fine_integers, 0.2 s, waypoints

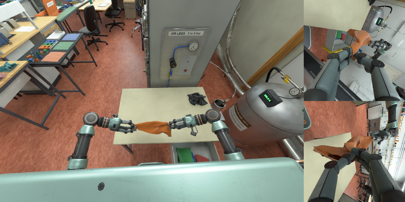R 354 -133 1055, -1 88 -47, 8 47 88, 0, tips 0 -6 147, 12 0 146, -12 6 149. L 358 94 1056, -5 -88 -47, 32 -46 83, 0, tips 0 4 145, 12 -1 147, -12 -2 147. Base. Head -3 55. Camera 124 -4 1666, 57 -3 -82, -5 -100 0
35365,-13337,105517,-983,-26506,-15907,0,0,-627,14654,1152,36,14582,-1151,609,14877,35770,9385,105576,20490,3089,-2520,0,0,447,14510,1151,-94,14666,-1152,-236,14684,0,0,0,-512,9602

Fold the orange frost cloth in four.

35355,-13755,105541,-977,-26505,-15909,0,0,19,14436,1152,-74,14557,-1152,-176,14568,35757,9391,105582,20492,3071,-2514,0,0,-1871,13101,1152,1825,13595,-1152,1864,13573,-1,0,-6,-531,9607
